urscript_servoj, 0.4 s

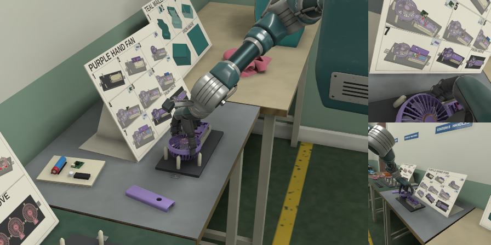R joints 59 49 -101 108 -158 82 -59, 473 -209 61, 0 0 -100, 74 -67 0, 83, tips 15 -3 124, 24 95 125, 6 96 126, -10 43 56, -22 42 51. Torso joints 828. Base. Camera -3 941 783, 34 -82 -47, -92 -39 1
servoj([1.0274, 0.8473, -1.7677, 1.8806, -2.7526, 1.4359, -1.0360])
rq_move(34)
set_thumb([0.015, -0.003, 0.124])
set_index([0.024, 0.095, 0.125])
set_middle([0.006, 0.096, 0.126])
set_ring([-0.010, 0.043, 0.056])
set_little([-0.022, 0.042, 0.051])
set_torso([0.828])
set_base([0.000, 0.000, 0.0000])

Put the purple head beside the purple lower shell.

servoj([1.0124, 0.8360, -1.7734, 1.8515, -2.7664, 1.4159, -1.0288])
rq_move(73)
set_thumb([0.016, 0.015, 0.126])
set_index([0.023, 0.085, 0.126])
set_middle([0.006, 0.086, 0.125])
set_ring([-0.011, 0.043, 0.056])
set_little([-0.021, 0.041, 0.051])
